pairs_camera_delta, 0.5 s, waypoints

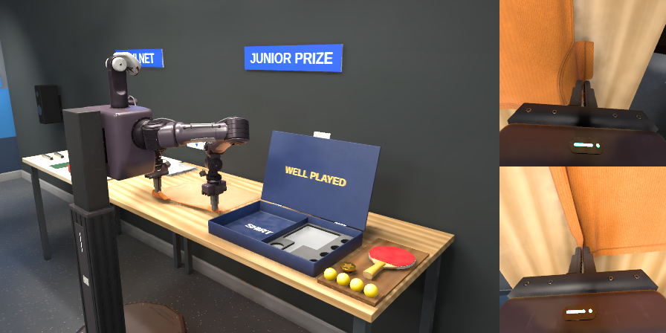R -159 188 1852, 1 96 27, 69 -20 70, 4. L -456 117 2024, 2 96 27, -69 21 -69, 4. Base. Camera 1500, -1 -96 -27

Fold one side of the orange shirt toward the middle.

R: position x=+10 y=-17 z=+6 rotation rx=-4.2 ry=-1.1 rz=+4.0 grip=-4 | L: position x=+30 y=-52 z=+19 rotation rx=-3.3 ry=-1.0 rz=+3.3 grip=+2 | base forward=+0 left=+0 turn_left=+0.0
